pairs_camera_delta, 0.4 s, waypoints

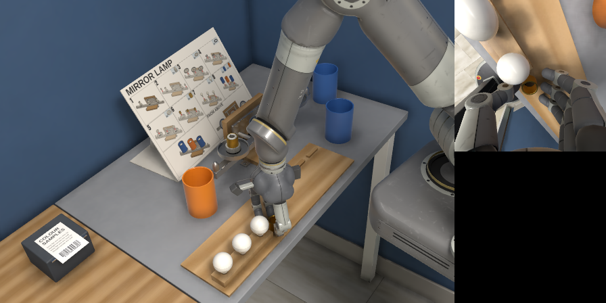R 116 164 1242, 9 76 65, -27 -61 75, 41, tips 0 -33 176, 30 31 178, 0 31 179, -30 31 178. Base. Camera 948, -9 -78 -62

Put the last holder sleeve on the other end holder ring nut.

position x=+0 y=+0 z=+0 grip=-13 thumb thumb_x=+0 thumb_y=+6 thumb_z=+0 index index_x=+0 index_y=-5 index_z=+0 middle middle_x=+0 middle_y=-8 middle_z=+0 ring ring_x=+0 ring_y=-6 ring_z=+0 | base forward=+0 left=+0 turn_left=+0.0
